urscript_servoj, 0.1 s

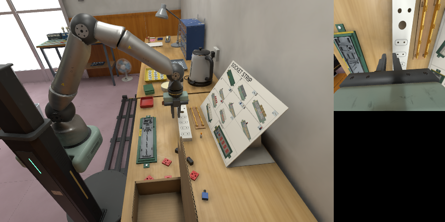R joints 71 28 -7 99 4 53 -92, 161 -505 63, -1 1 -100, 21 -98 -1, 17. Torso joints 367. Base. Camera -508 -584 575, 80 15 -58, 14 -99 -6
servoj([1.2394, 0.4935, -0.1224, 1.7317, 0.0663, 0.9325, -1.5984])
rq_move(215)
set_torso([0.367])
set_base([0.000, 0.000, 0.0000])

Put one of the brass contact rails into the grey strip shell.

servoj([1.2169, 0.5966, -0.1139, 1.5538, 0.0724, 1.0017, -1.5617])
set_base([0.000, 0.000, -0.0003])
